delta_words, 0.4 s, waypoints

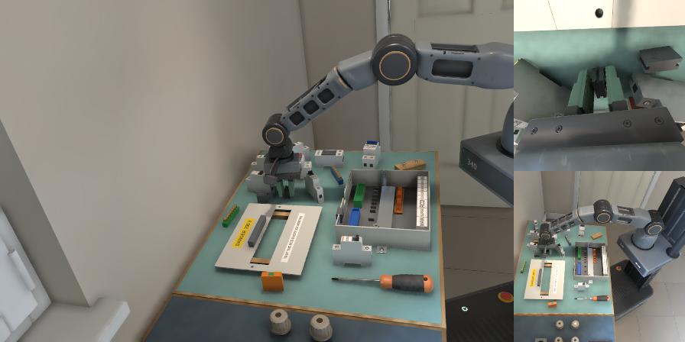R -23 677 1081, 0 100 0, -99 0 16, 20. Base. Camera 703, -8 49 87, 99 16 0

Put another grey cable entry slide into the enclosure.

R right 0 close 11 B500500500
